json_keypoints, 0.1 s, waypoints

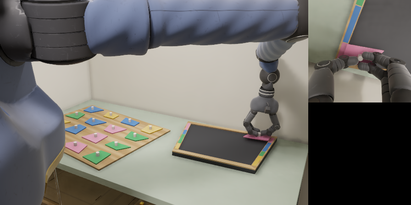R 703 -818 35, 1 5 -100, 15 99 5, 2, tips 0 -14 159, 15 15 161, -15 6 159. Base. Camera -516 -470 600, 94 8 -33, 8 -100 0
{"arm": {"points": [702.4, -823.5, 155.3, 701.7, -828.9, 34.9, 705.0, -807.2, 35.9], "thumb": [0.0, -14.1, 158.8], "index": [15.2, 14.6, 161.0], "middle": [-15.2, 6.2, 158.6]}, "base": [0.0, 0.0, 0.000]}

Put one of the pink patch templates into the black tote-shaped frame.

{"arm": {"points": [704.6, -818.2, 155.2, 701.5, -823.9, 35.0, 704.7, -804.2, 35.6], "thumb": [0.0, -11.5, 157.6], "index": [15.2, 8.7, 157.6], "middle": [-15.2, 6.4, 158.7]}, "base": [0.2, -0.1, 0.000]}
